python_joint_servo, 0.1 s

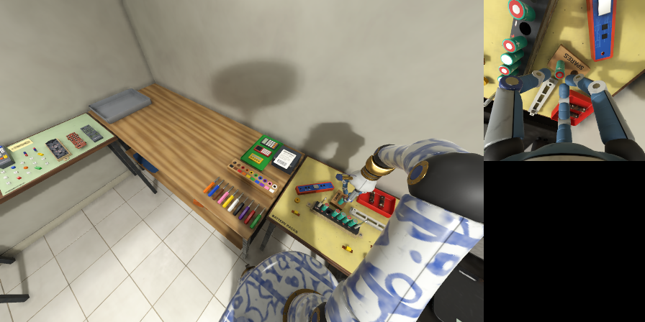R joints -7 34 -5 97 4 49 0, 545 22 872, 0 0 -100, 100 -1 0, 19, tips 0 -33 147, 8 5 147, -8 5 146. Torso joints 486. Base. Camera 2 196 1505, 51 38 -77, 59 -81 0
arm.servo_j([-0.114, 0.585, -0.093, 1.697, 0.067, 0.859, 0.006])
arm.gripper.move(0.019)
arm.move_thumb(0.000, -0.033, 0.147)
arm.move_index(0.008, 0.005, 0.147)
arm.move_middle(-0.008, 0.005, 0.146)
torso.move(0.486)
base.move(0.000, 0.000, 0.000)

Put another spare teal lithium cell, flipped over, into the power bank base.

arm.servo_j([-0.114, 0.591, -0.093, 1.699, 0.068, 0.853, 0.006])
arm.move_thumb(0.000, -0.032, 0.147)
arm.move_index(0.009, 0.005, 0.147)
arm.move_middle(-0.008, 0.004, 0.146)
